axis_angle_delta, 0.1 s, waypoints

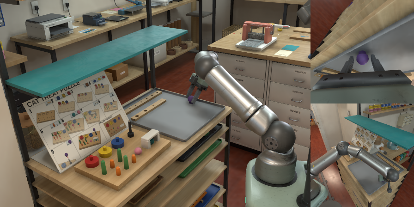R 421 -482 30, 41 28 -87, -58 82 -1, 52. Base. Camera 192 1165 832, 22 -87 -44, -97 -22 -5

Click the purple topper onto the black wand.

position: 0.0 -0.1 0.0; rotation: 0.57 0.52 -0.64 0.8; gripper: 1.2
base: 0.0 0.0 0.0
